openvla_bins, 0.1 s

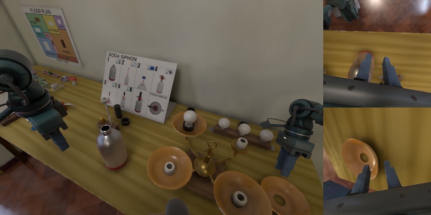R 407 208 486, -19 96 18, 31 -12 94, 30. L -273 95 390, 0 78 63, -80 -38 46, 24. Base. Camera 528, 0 -77 -63

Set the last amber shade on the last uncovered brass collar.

128 131 128 128 128 128 69 128 128 128 128 128 128 56 128 128 128
